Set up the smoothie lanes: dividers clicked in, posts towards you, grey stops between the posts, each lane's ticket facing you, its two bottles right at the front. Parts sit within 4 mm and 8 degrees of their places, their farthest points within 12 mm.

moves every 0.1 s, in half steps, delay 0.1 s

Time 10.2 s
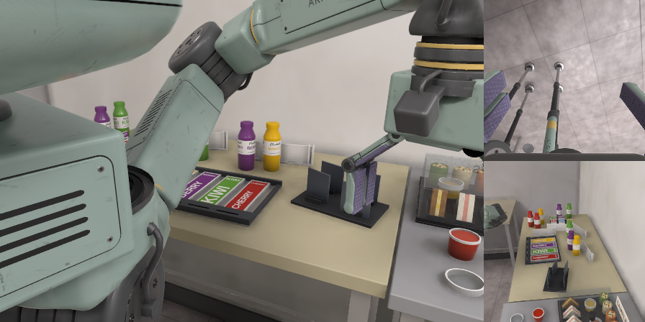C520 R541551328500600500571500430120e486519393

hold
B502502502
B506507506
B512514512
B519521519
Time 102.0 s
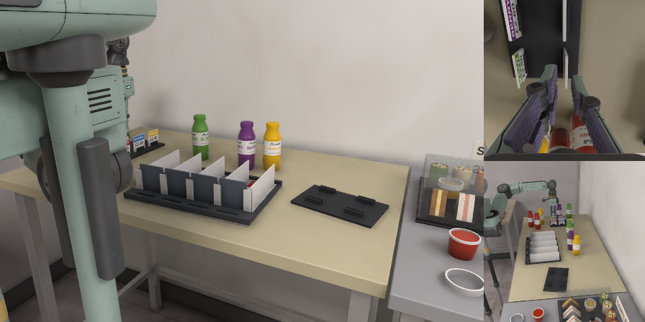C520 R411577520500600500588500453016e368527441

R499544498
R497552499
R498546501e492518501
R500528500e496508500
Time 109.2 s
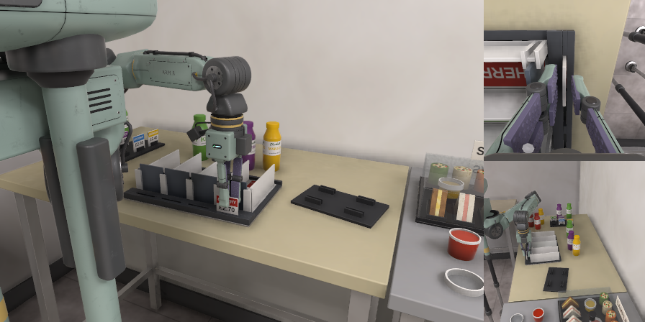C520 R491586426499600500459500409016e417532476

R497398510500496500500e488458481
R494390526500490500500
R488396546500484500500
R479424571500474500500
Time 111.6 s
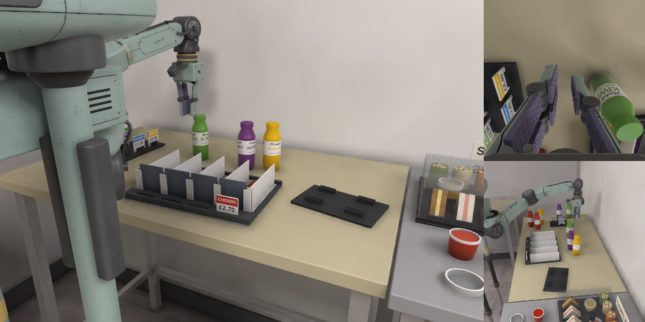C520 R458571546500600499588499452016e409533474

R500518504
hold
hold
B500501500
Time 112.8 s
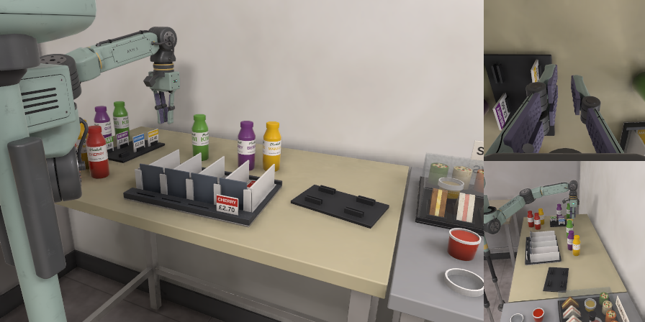C520 R435577549500600500589500453016e386536476

B488527500
B491519500
B496509500
hold
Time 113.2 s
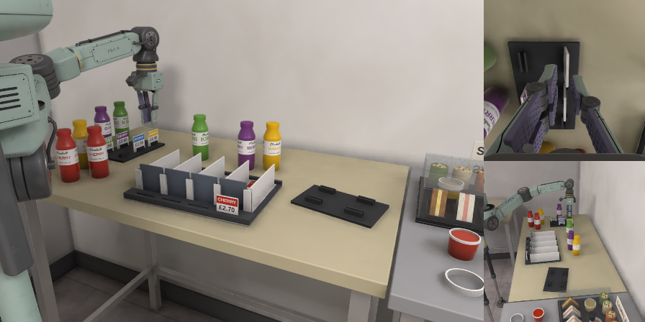C520 R425577550500600500589500453016e377536477

hold
hold
hold
hold
hold
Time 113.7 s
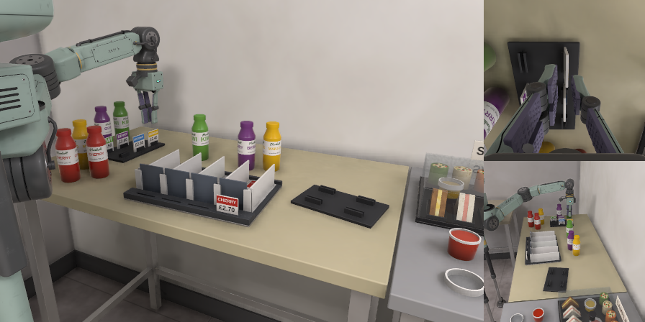C520 R426577550500600500588500453016e377536477

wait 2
R501522502
R503544501500502500500
R501554502
R500546500
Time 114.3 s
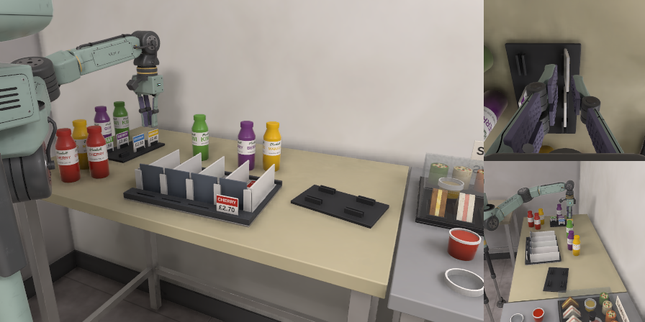C520 R426581550500600500588500453016e376538477

R500528500
hold
hold
R502500499500500500484
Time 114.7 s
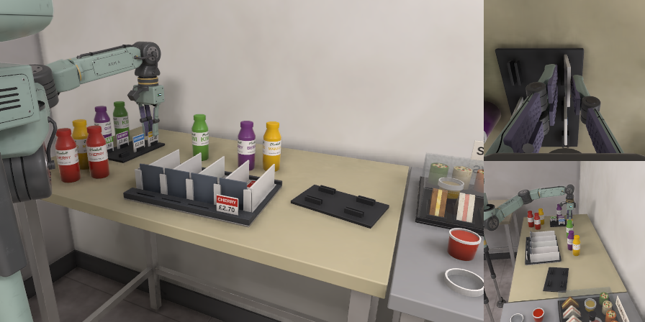C520 R426588550500600500588500453016e374542477

hold
R500500500
hold
hold
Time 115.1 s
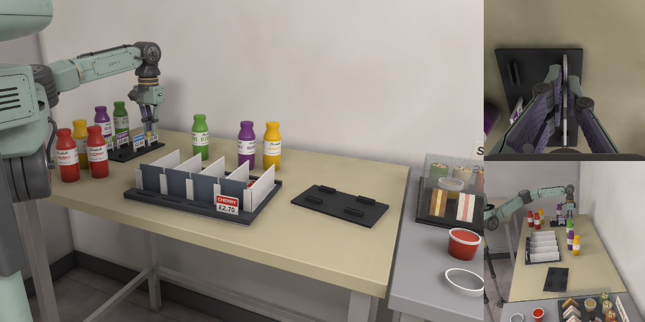C520 R426588550500600500588500453004e375542478

hold
hold
hold
hold
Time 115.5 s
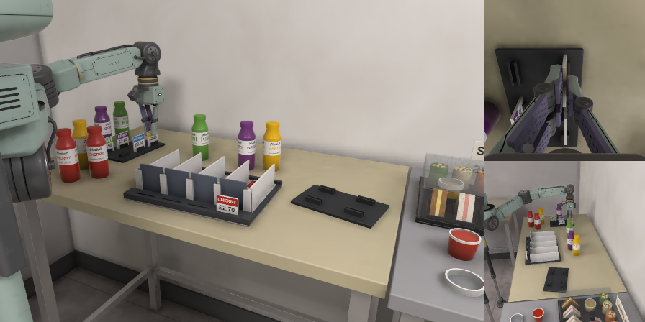C520 R426588550500600500588500453004e375542478

hold
R500498500
R500482500
R500466500e507478497
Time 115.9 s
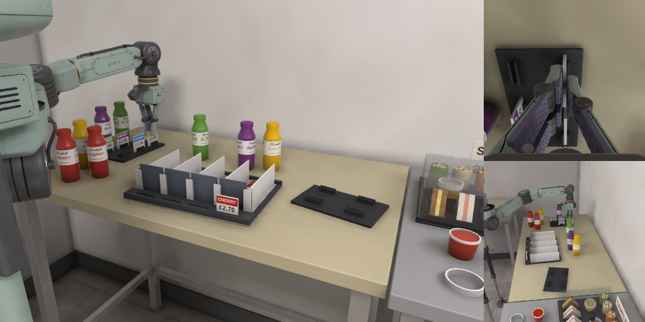C520 R426586550500600500588500453003e375541477

R500472500
R500488500
hold
hold
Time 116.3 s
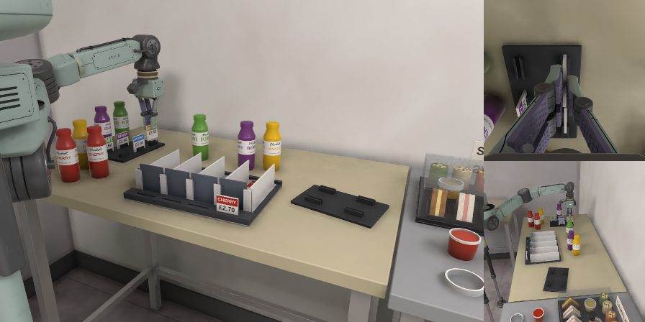C520 R426583550500600500588500453003e376539477

R499474498
R499446498
R502412495500502500500
R502394488500506500500e528448489
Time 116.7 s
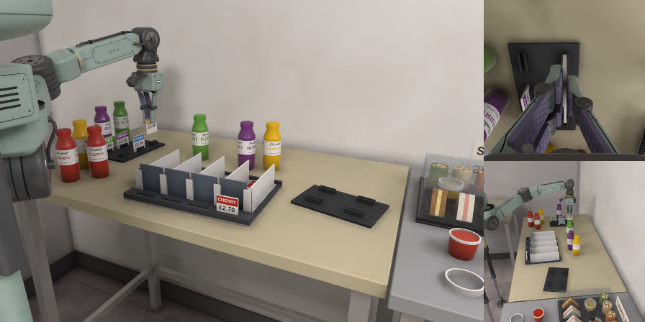C520 R426572550500600500588500452003e378534477

R505390474500512500500e521442483
R505402459500516500500e505450481
R510438440500524500500e476466479
R513472421500534500500
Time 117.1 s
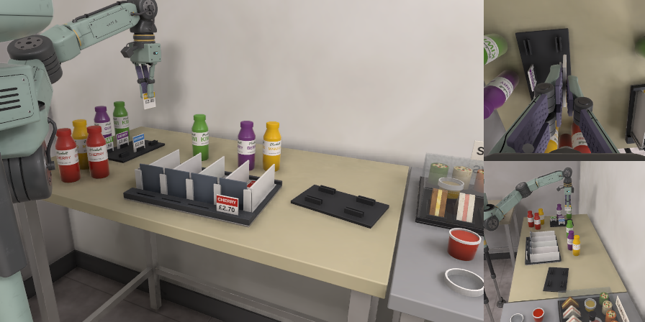C520 R427554543500600501583500444003e380526474

R517500398498544501500
R518512380498550501500e428506471
R520516373497552499500e435508473
R521518371496552500500e445512477
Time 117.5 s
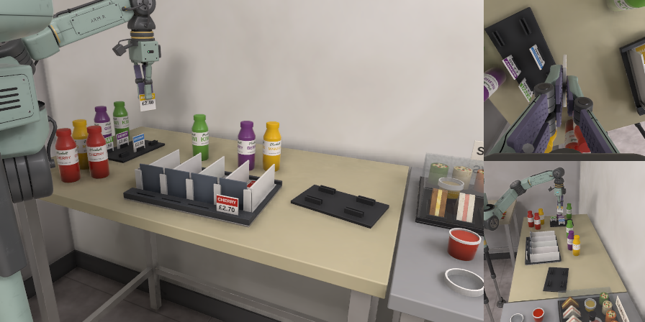C520 R431554518500600502557501418003e364524466

R523518370496554500500e456516481
R523518370497554499500e464518486
R521516372497554499500e473518492
R521516371496554502500e481516497
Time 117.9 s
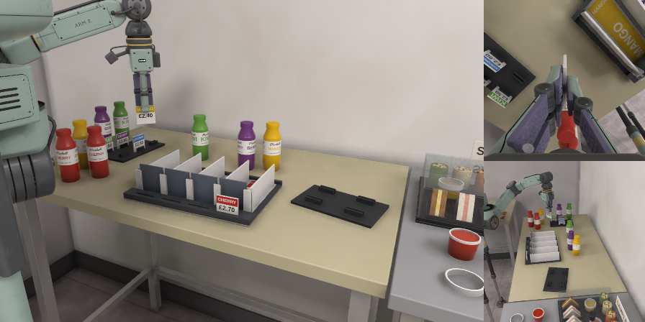C520 R436557494500600501527501404003e357526463

R520518369496554502500e492516501
R521518372497554499500e500516506
R522518374497554499500e510514513
R522522379497550499500e518512518
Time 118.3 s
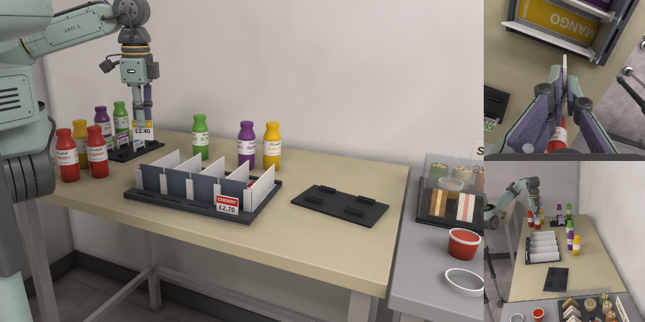C520 R440560467500600501488501401003e355529463

R516544403496540500500e516518519
R511568426496530500500
R507582454497520499500
R505584476499510498500
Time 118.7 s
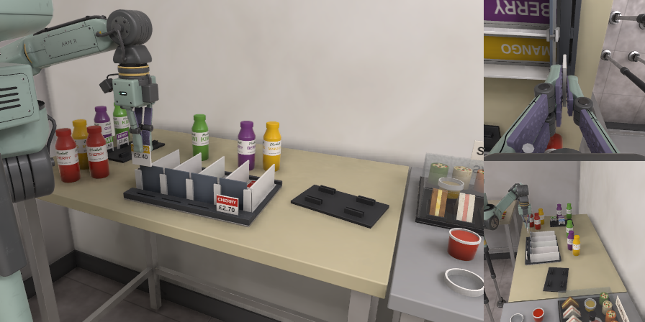C520 R443570449500600500462500408003e358532466

R503568490500504500500
R502546495e497516503
R501522497
R500508500
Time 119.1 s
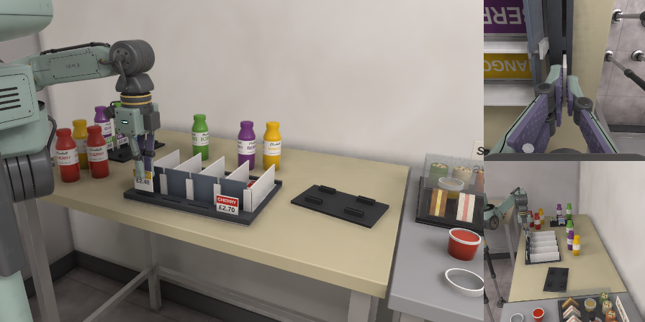C520 R443583446500600500459500409003e358539469

hold
hold
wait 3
R500502500497500499500
R503506501
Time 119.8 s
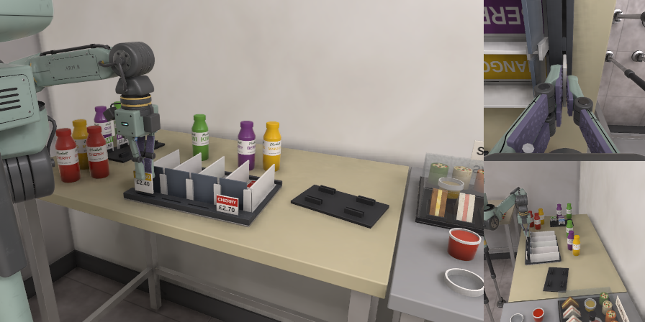C520 R443583447500600500459500409003e357539469

R503510501
R503512501
R500512500
R500512500
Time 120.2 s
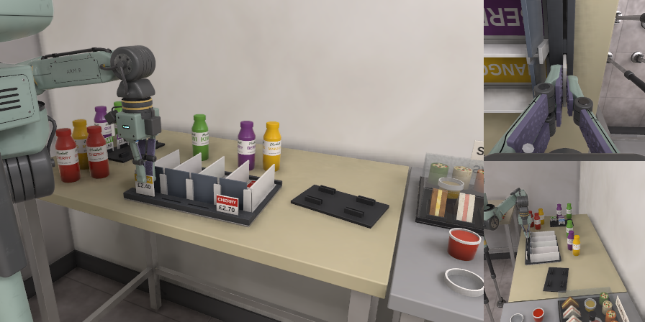C520 R444586447500600499459499409003e357541469

R500512500499500498500
R500512500
R500512500
R500510500
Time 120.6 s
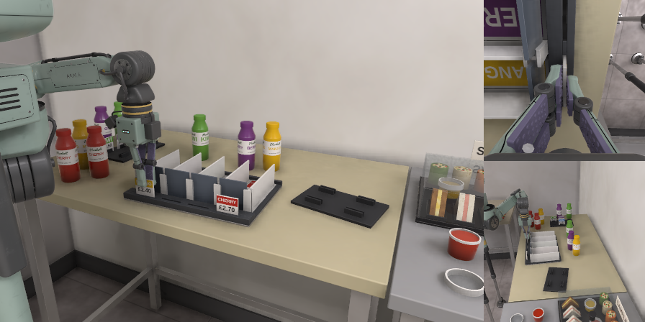C520 R444588447501600499459499409003e357543469

hold
hold
R500500500
hold
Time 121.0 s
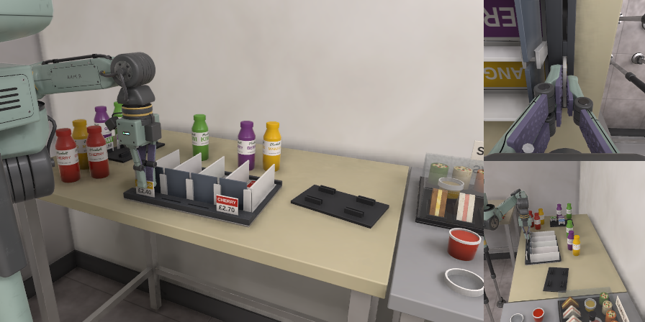C520 R444589447501600499459500409003e357543469

hold
hold
R500500500500500500510
hold
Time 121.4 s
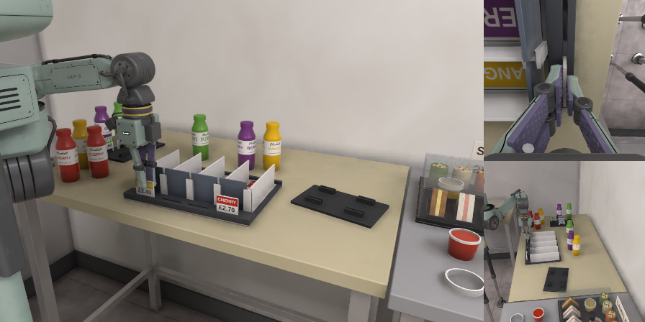C520 R444589447501600499459500409003e357543469

hold
hold
R500496500
R500478500
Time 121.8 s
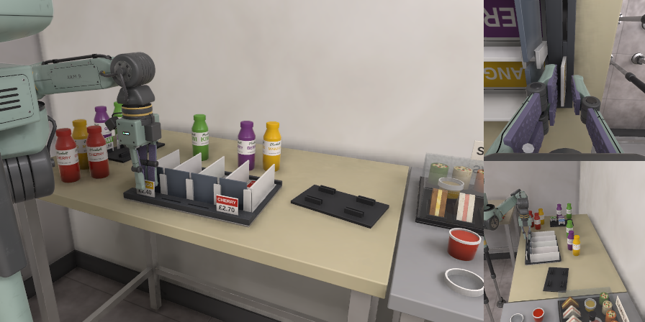C520 R444589447501600499459499409016e357543469

R499452503
R495420509500496500500
R488402518500490500500e496452480
R475402540501478502500e478448468
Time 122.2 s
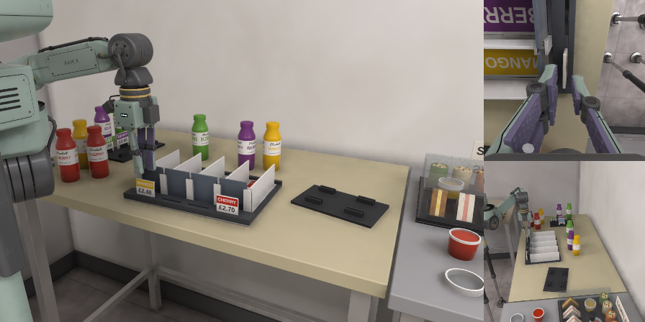C520 R443574449501600499462500408016e357537467

R463420563499466503500e458440446
R449452588498454501500e445460438
R440484602500446500500e447488448
R435506611501442502500e452506461
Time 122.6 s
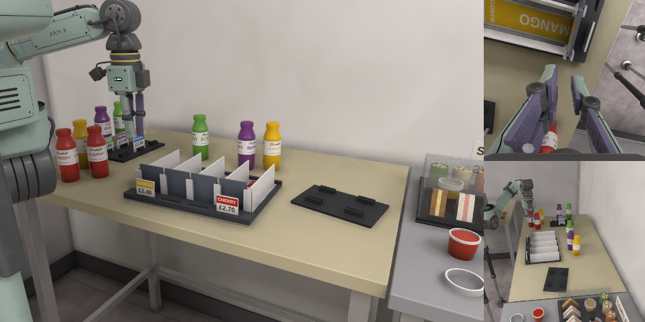C520 R435562462501600499487499401016e350529459

R435518611501442502500e462510470
R433524611501442502500e471510475
R433524611503440501500e480508482
R434524609503442501500e487504488
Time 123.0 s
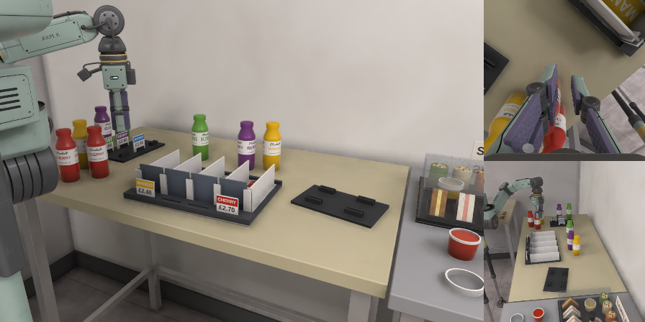C520 R421566486501600498528498404016e342531452

R434524609503442501500e494504496
R433526611503442501500e502504504
R435528611503442501500e509504511
R440528607503444501500e514506518
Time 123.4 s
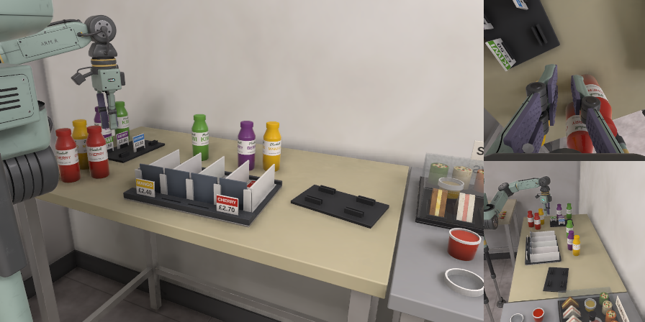C520 R407571508501600499565498424016e340532451

R445528598503448503500e517508521
R456526576503460503500e515510520
R469522551503472501500e510508515
R485514528
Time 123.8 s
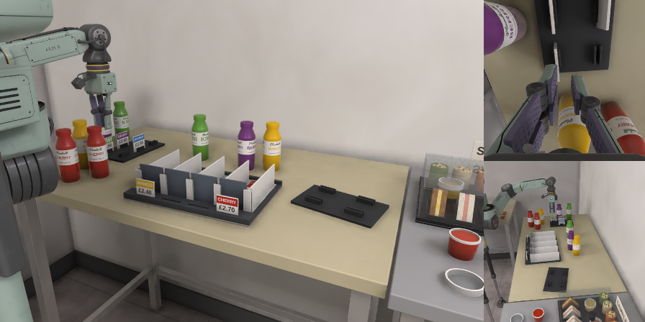C520 R396576526500600499586499449016e343534455

R496506510
R501502502501498502500
hold
R502500499500500500500
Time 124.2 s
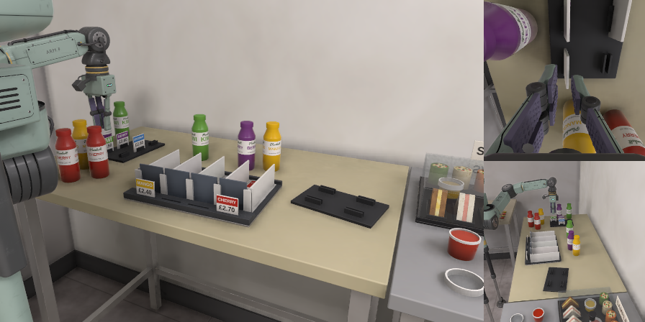C520 R395577529500600500588500453016e344534456

hold
R500504500
R500522500
R499542498
R499550498
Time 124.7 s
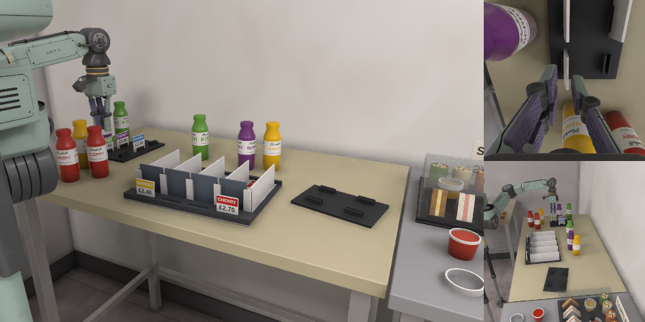C520 R395580528500600500588500453016e343537457

R502546499e490518497
R502528499
R500510500
hold
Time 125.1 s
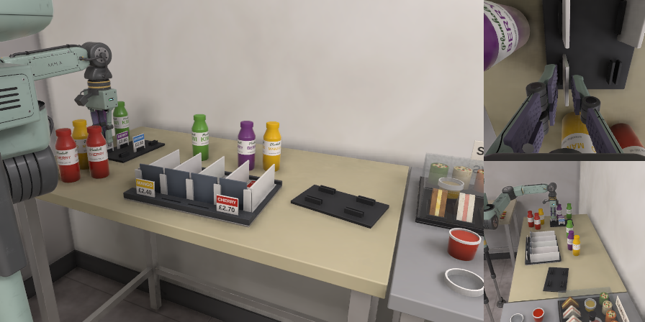C520 R395588528500600500588500453016e342539457

R498500501502500499484
R500500500
R500500500500500500500
hold
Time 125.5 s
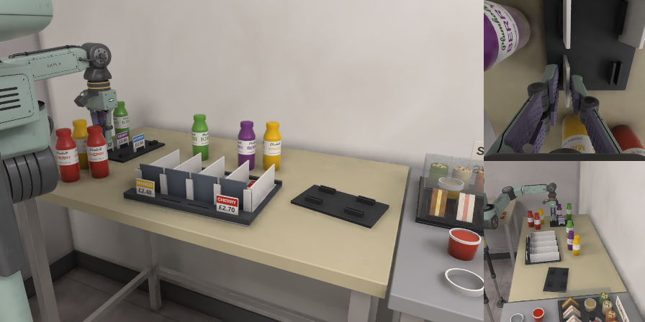C520 R395588528500600501588500453011e341539456

hold
hold
hold
hold
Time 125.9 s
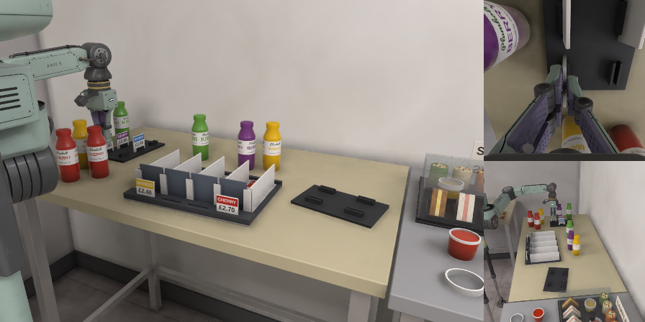C520 R395588528500600500588500453004e342539456

R500496500
R500480500
R500466500
R500472500
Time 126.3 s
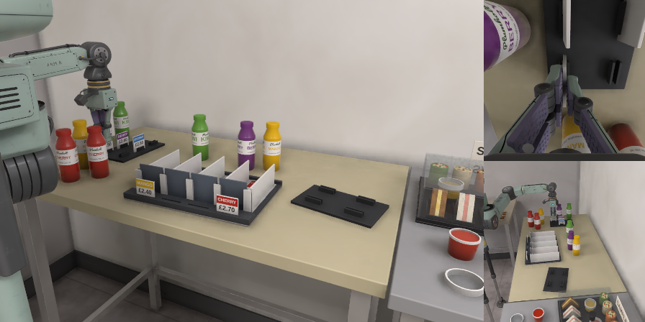C520 R395586528500600500588500453003e342539456

hold
hold
hold
R515488483500508500500
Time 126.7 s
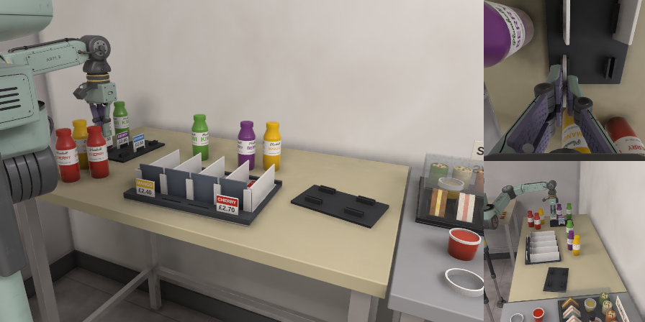C520 R395583528500600500588500453003e342537456

R532476463500518500500e498484490
R552468438500528500500e497478486
R567470416500536500500e498482490
R580474405498542501500e500486494
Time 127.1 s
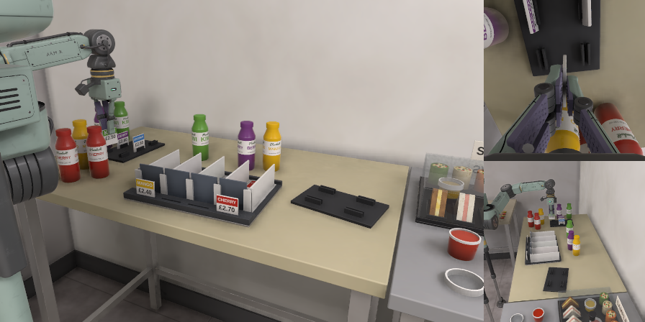C520 R403578519500600501580500440003e342535455

R584478399498546501500e507488501
R584480399497546499500e514488507
R586480398497546499500e519490514
R584482399497546499500e528488521
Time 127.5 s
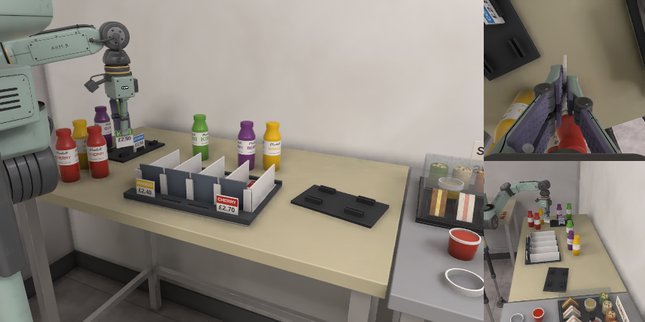C520 R420573498500600501557501418003e343532454

R587482395497546499500e537486526
R586484398497546499500e545486531
R586484398497546499500e556484536
R586484398497546499500e565482538
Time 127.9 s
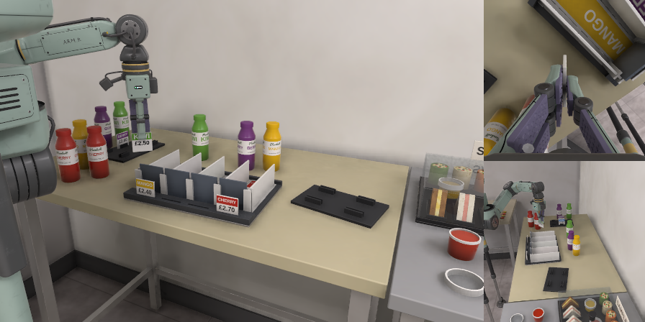C520 R441569474500600500522500403003e353527461

R586484398500546500500e575474536
R588484397499546498500e588472535
R587484400497546499500e598480538
R584484399497546499500e617504549
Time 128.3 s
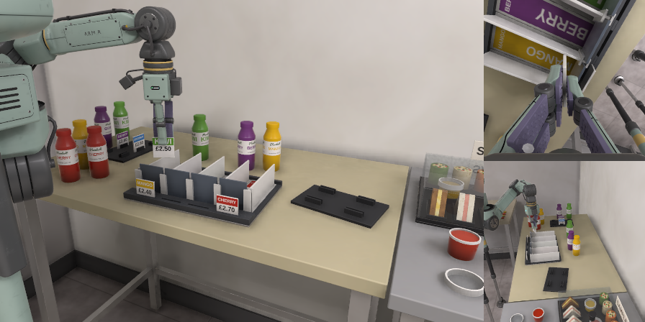C520 R458566452500600501489500401003e371522468

R580490405499542498500
R569516420499536498500
R554546437497528499500
R534570460497518499500e557540524
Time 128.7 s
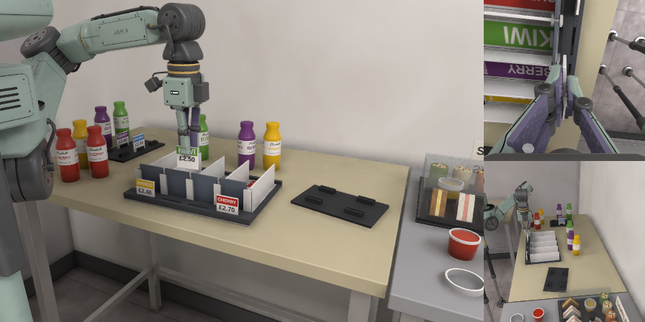C520 R473569435500600501463500407003e393522475

R520580479499510498500e543562530
R510570492499504498500
R503546497
R500522500
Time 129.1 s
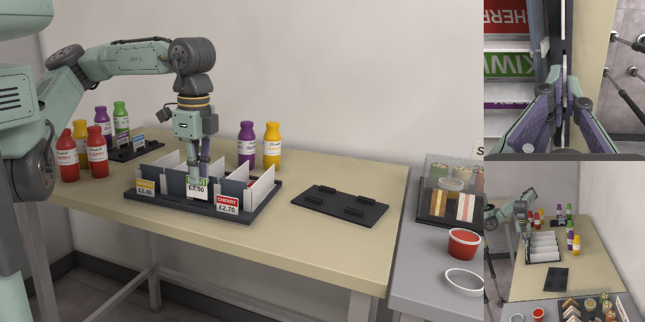C520 R475582432500600500459500409003e399532479

hold
R500500500
R500500500
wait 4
R500502500
R503506501
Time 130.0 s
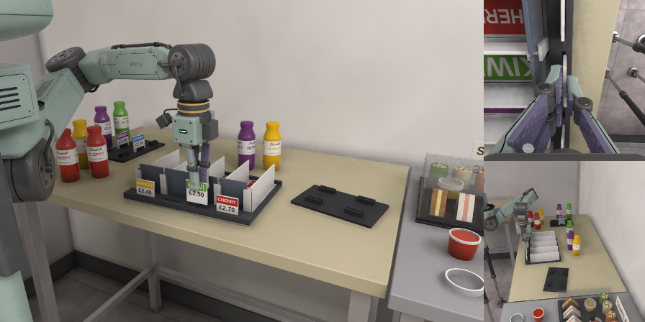C520 R475583432500600500459500409003e399533480

R503508501
R502510499
R499512498
R500512500
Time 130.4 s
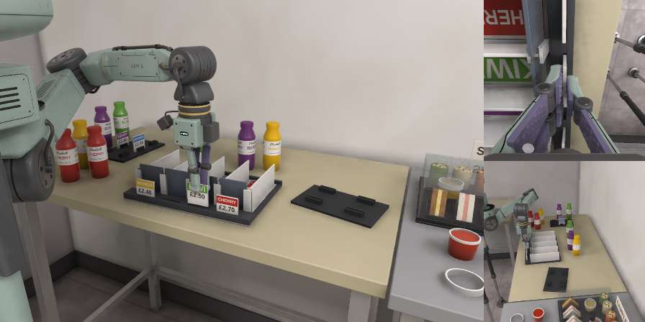C520 R476585432500600500459500409003e399533480

R500512500
R498518501
R498522501
R501498502500500500500
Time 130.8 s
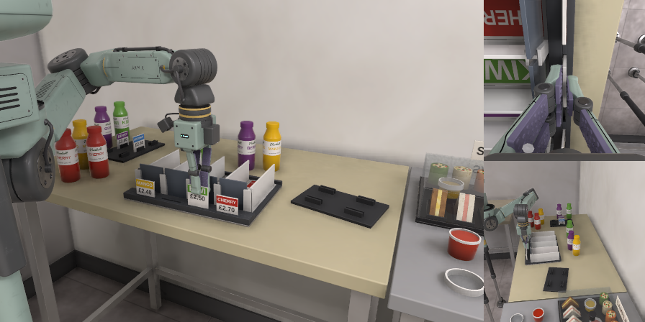C520 R476586432500600500459500409003e400534480

hold
hold
hold
hold
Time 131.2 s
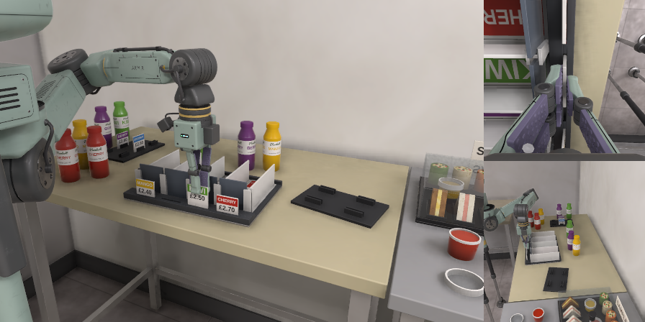C520 R476586432500600500459500409003e400534480

R499500498
hold
R500498500
R500496500
